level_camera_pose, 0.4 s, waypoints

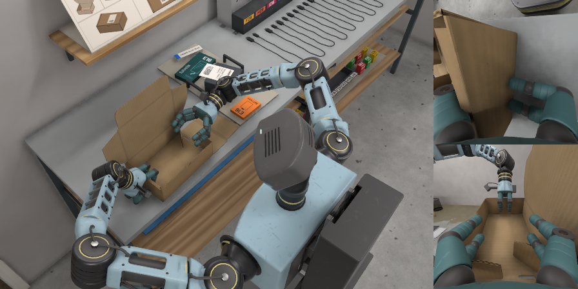R -137 1029 879, -63 18 -75, -77 -1 64, 76, tips 19 -46 131, 19 46 131, -19 46 131, -19 -47 131. L -262 1112 727, 32 86 39, -56 51 -66, 10, tips 19 11 106, 19 -15 109, -19 -15 109, -19 10 106. Base. Camera 1122, -3 78 63, 100 3 0
R466757470437518425423499564076t500500500i500500500m500500500r500500500 L435778432532586539444551434010t500500500i500500500m500500500r500500500 B500500500

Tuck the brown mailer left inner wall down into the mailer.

R465759470437517425423500564075t500501500m500499500r500498500 L435778432534585540445552435030t500511501i500491499m500490499r500512501
